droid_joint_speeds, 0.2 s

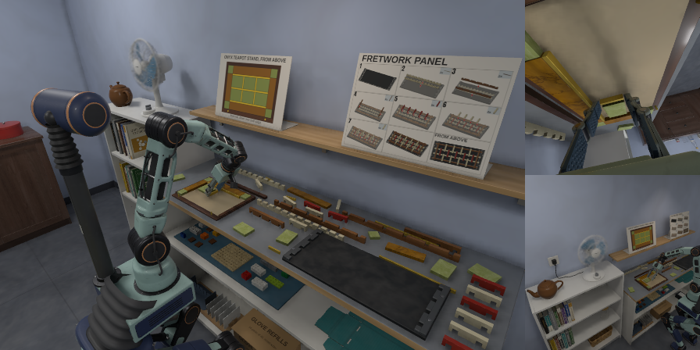R joints 12 14 19 112 41 57 -108, 450 205 26, 0 62 -78, -100 0 0, 54. Torso joints 118. Base. Camera -298 -830 694, 64 63 -43, 68 -73 -4

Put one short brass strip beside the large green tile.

[0.00, 0.00, 0.00, 0.00, 0.00, 0.00, 0.00, 0.54, 0.000, 0.000, 0.000, 0.00]
